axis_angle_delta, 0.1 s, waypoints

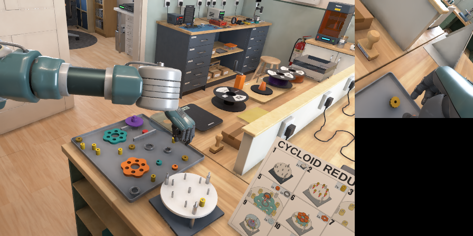R 578 -271 92, 0 -1 -100, 33 -95 1, 14, tips 15 26 124, 15 68 126, 7 43 73, -10 40 66, -22 39 60. Base. Camera -46 -775 659, 65 56 -51, 70 -70 12

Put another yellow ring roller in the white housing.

position: 5.1 7.7 -2.4; rotation: 0.20 -0.69 -0.70 0.3; gripper: 1.4; thumb: 0.0 0.0 0.0; index: 0.0 0.0 0.0; middle: 0.0 0.0 0.0; ring: 0.0 -0.1 -0.1; little: 0.0 0.0 0.0
base: 0.0 -0.1 0.0
